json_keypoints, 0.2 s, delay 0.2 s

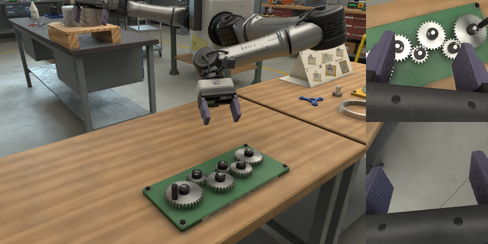R 543 45 355, 25 38 -89, 92 -37 10, 94. L 253 638 170, 7 81 -58, 100 -9 0, 70. Base. Camera 551 1290 493, -26 -87 -43, -96 29 -1
{"right": {"points": [512.7, -0.7, 461.9, 490.0, 66.2, 349.4, 595.2, 23.7, 360.6]}, "left": {"points": [244.2, 540.1, 239.8, 297.7, 633.6, 170.2, 207.7, 641.4, 170.1]}, "base": [0.0, 0.0, 0.000]}

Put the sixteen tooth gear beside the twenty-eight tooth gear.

{"done": true}
